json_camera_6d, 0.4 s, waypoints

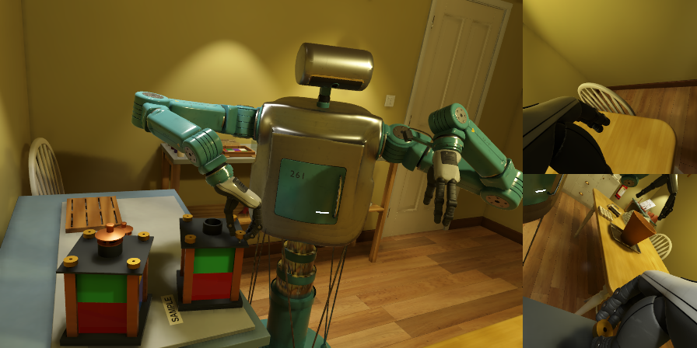R -47 138 883, -11 95 29, 98 15 -13, 17, tips 14 27 124, 25 58 126, 6 60 125. L 398 81 863, -11 95 29, 16 -27 95, 96, tips 15 12 123, 21 -106 124, 4 -106 125. Base. Camera 1384, 11 -95 -29
{"right": {"position": [-0.047, 0.138, 0.883], "rotation": [0.167, -0.270, 0.948, 0.980, 0.155, -0.128], "gripper": 0.017, "thumb": [0.014, 0.027, 0.124], "index": [0.025, 0.058, 0.126], "middle": [0.006, 0.060, 0.125]}, "left": {"position": [0.398, 0.081, 0.863], "rotation": [-0.980, -0.155, 0.123, 0.163, -0.274, 0.948], "gripper": 0.096, "thumb": [0.015, 0.012, 0.123], "index": [0.021, -0.106, 0.124], "middle": [0.004, -0.106, 0.125]}, "base": [0.000, 0.000, 0.000]}

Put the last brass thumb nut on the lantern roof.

{"right": {"position": [-0.047, 0.145, 0.885], "rotation": [0.167, -0.269, 0.948, 0.980, 0.154, -0.129], "gripper": 0.002, "thumb": [0.016, 0.038, 0.121], "index": [0.023, 0.051, 0.123], "middle": [0.006, 0.055, 0.123]}, "left": {"position": [0.398, 0.081, 0.863], "rotation": [-0.980, -0.155, 0.123, 0.163, -0.274, 0.948], "gripper": 0.096, "thumb": [0.015, 0.012, 0.123], "index": [0.021, -0.106, 0.124], "middle": [0.004, -0.106, 0.125]}, "base": [0.000, 0.000, 0.000]}
